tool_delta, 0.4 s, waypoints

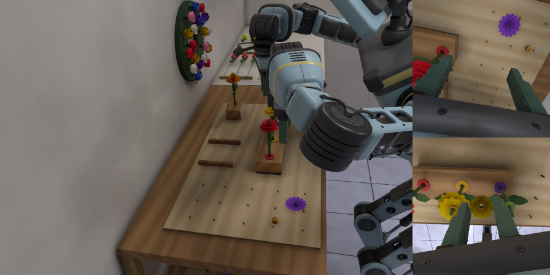R 142 523 1109, 0 100 1, -1 -1 100, 31. L 161 530 854, 0 100 1, -29 1 -96, 76. Base. Camera 1545, -5 53 85, 99 10 0

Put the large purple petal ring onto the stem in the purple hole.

R472463499500500495499 L535556585499501498500 B500500500
